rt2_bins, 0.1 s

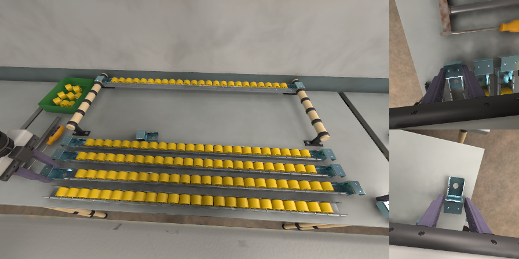R 240 -574 20, 0 0 -100, -100 -5 0, 51. L 300 500 23, 0 1 -100, 100 0 0, 40. Base. Head 3 54. Camera 142 3 526, 58 3 -81, 5 -100 0

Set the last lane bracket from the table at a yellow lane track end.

0 128 128 128 128 128 128 154 128 128 128 128 128 128 253 128 128 128 128 128
